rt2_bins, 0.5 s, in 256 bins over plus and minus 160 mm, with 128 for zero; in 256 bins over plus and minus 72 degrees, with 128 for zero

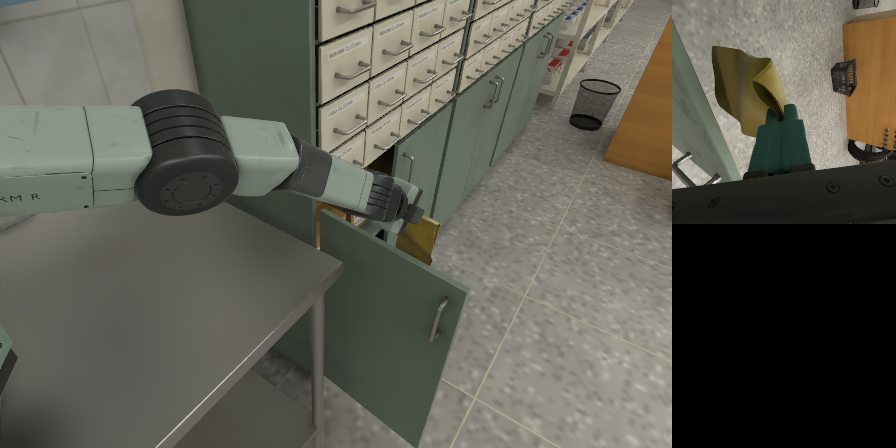R 368 -747 865, 50 -60 -62, 41 -47 78, 3. Camera -292 -459 1407, 76 -14 -63, -17 -99 2

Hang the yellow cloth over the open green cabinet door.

0 104 156 109 149 145 130 240
